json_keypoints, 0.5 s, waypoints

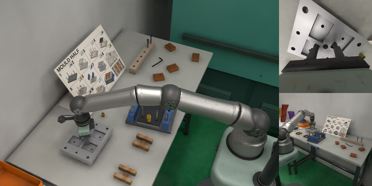R 697 285 913, 0 0 -100, 59 -81 0, 47. Base. Camera 146 870 1991, 30 -63 -72, -90 -43 0
{"arm": {"points": [697.0, 285.3, 1033.1, 677.2, 312.1, 913.0, 716.9, 257.9, 913.2]}, "base": [0.0, 0.0, 0.000]}

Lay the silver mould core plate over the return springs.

{"arm": {"points": [694.5, 281.5, 1101.7, 678.1, 304.7, 981.7, 710.7, 257.6, 981.8]}, "base": [0.0, 0.1, 0.000]}
